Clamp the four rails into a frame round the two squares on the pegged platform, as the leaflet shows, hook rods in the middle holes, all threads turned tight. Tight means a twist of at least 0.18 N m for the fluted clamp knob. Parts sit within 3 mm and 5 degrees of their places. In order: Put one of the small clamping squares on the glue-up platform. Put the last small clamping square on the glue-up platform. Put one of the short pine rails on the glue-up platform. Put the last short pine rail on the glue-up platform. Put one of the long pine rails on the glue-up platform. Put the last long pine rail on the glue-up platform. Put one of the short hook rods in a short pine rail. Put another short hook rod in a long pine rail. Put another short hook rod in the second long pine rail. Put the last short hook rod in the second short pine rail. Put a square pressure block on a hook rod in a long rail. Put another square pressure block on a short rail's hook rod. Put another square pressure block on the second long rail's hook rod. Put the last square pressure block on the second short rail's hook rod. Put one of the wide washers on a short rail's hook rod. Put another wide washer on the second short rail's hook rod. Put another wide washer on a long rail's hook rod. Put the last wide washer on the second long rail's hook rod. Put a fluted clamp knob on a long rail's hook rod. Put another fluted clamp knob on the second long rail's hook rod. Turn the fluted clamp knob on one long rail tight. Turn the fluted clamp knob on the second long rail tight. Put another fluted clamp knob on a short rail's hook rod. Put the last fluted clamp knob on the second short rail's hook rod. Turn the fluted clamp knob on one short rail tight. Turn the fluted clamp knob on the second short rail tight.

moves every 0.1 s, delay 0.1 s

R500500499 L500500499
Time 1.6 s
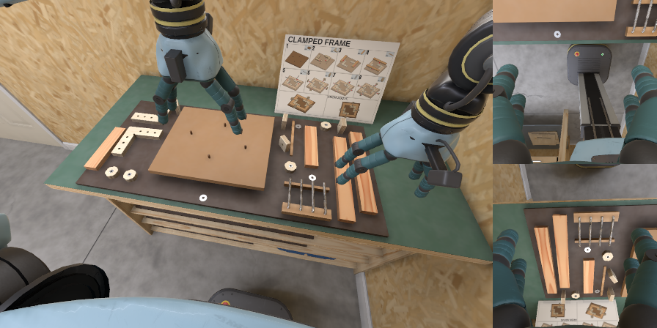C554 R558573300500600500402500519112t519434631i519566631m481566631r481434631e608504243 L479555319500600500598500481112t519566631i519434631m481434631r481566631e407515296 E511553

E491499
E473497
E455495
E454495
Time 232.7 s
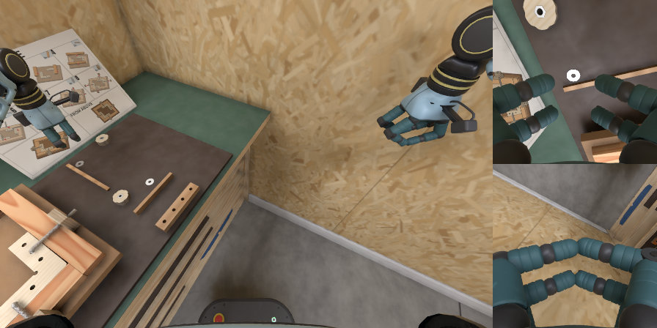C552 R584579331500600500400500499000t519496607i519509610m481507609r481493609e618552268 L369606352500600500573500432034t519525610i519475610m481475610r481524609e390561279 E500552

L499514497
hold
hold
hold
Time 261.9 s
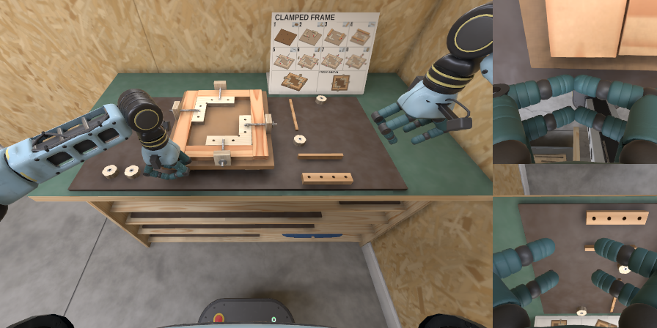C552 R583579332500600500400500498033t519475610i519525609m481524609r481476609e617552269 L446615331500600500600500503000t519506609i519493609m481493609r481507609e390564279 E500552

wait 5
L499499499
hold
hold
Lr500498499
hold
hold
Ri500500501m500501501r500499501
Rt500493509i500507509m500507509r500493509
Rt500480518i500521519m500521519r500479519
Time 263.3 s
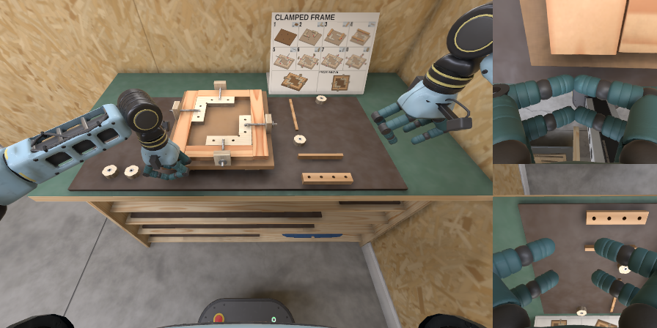C552 R583579332500600500400500498033t519475610i519525610m481525610r481475609e617552269 L446615331500600500600500503000t519506609i519493609m481493609r481506609e390564279 E500552

Rt500467520i500534520m500534520r500466521
Rt500469513i500531514m500531514r500469515
Ri500524505m500524505r500476505
Rt500489500
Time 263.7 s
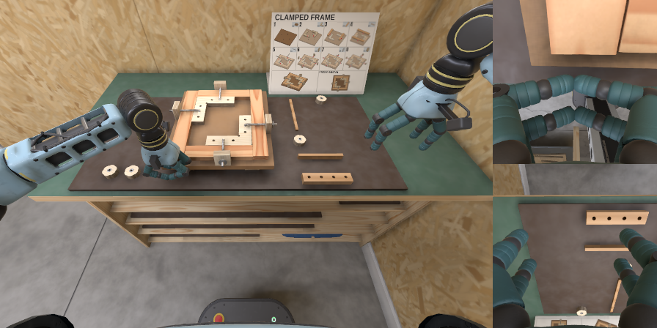C552 R583579332500600500400500498100t519441631i519557631m481557631r481443632e617553269 L446615331500600500600500503000t519506609i519493609m481493609r481506609e390564279 E500552

hold
hold
R498501501500502500500t500509500i500491500m500491500r500509500 L499497499i500501499
R495502503500505500500t500512500i500488500m500488500r500513500e498497504 L499494499500501500500
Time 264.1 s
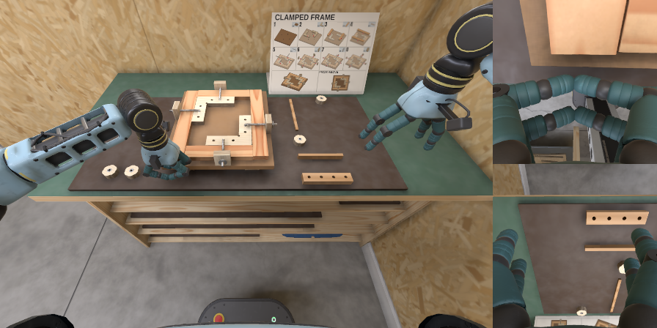C552 R583579332500600500400500499112t519434631i519566631m481566631r481435631e617552269 L446615331500600500600500503000t519506609i519493609m481493609r481506609e390564279 E500552

R491505507500509500500t500512500i500488500m500488500r500512500e496498507 L498488499500504500500
R488508511500514500500t500511500i500489500m500489500r500511500e492499513 L497482499500508500500
R484511515500518500500t500512500i500489500m500489500r500511500e490503515 L494477499500516500500
R482513517500521500500t500511500i500489500m500489500r500512500 L490476499500525500500
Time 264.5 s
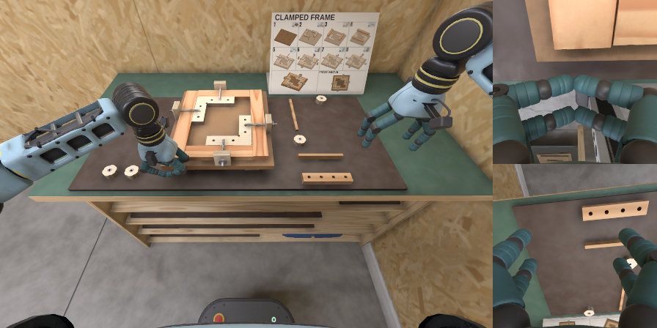C552 R580582335500600499401500511086t519450631i519551631m481551631r481449631e616552272 L445610331500600500600500496000t519506609i519492609m481493609r481506609e390563279 E500552

R480513519501522500500t500511500i500489500m500489500r500511500 L487479499500534500500
R480514519501523500500t500511500i500489500m500489500r500511500 L484482498500541500500i500502499
R480514519501523499500t500512500i500489500m500489500r500512500 L482484498500545500500
R480514519501523500500t500511500i500488500m500489500r500512500 L482484497500547500500
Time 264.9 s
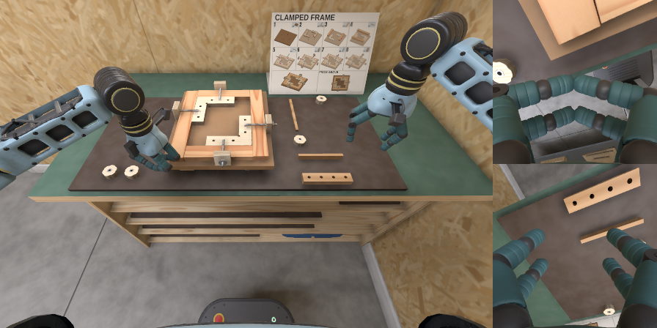C552 R573587342500600499407500538059t519464631i519539631m481539631r481462631e611554278 L441603331500600501590500455000t519506609i519492609m481493609r481506609e388560277 E500552

R480514519501523500500t500505500i500490500m500490500r500505500 L482485498500547500500e492488493
R480514518501523500500t500504500i500495500m500495500r500505500 L482485498500547500500e493490493
R480514518501523500500m500498499 L482485498499547500500e494490494
R480514519501523500500t500506498i500494498m500494498r500508498 L482485498499547500500e495493494
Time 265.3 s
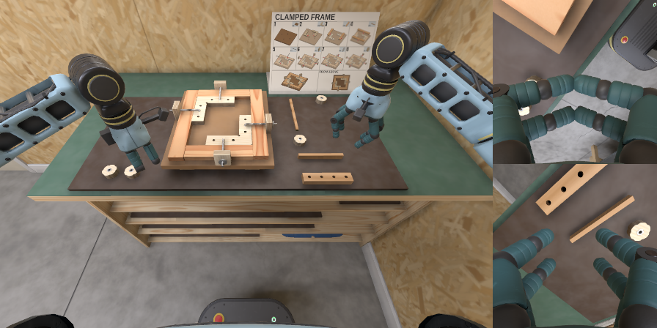C552 R566592349500600499422500562042t519472631i519529631m481529632r481470631e605556285 L434597330500600501551500414000t519506609i519493609m481493609r481506609e384556274 E500552

R480514519500523500500t500501500i500498500m500498500r500502500 L482485498500548500500
R480514519500523500500 L482485498500548500500
R480514519501523500500 L482485497500547501500
R481514519501523500500t500499500 L482485498500547501500
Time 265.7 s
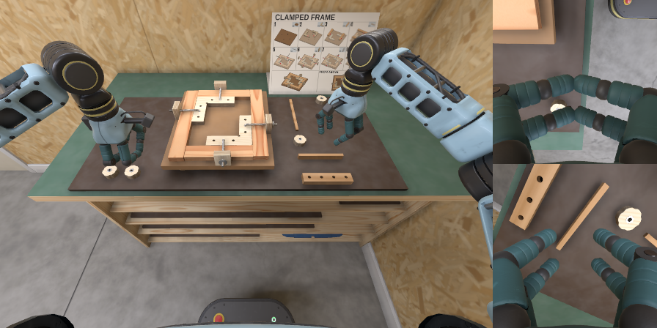C552 R560596355500600499440501580037t519474631i519527631m481527631r481474631e597558291 L429593330501600500502500400000t519506609i519493609m481493609r481506609e382554271 E500552

R481514519501523500500 L483485498500547500500
R481514519501523500500 L483485498500547500500
R480514519501523500500 L482485498500547500500
R481514518501523500500 L482484498500547501500
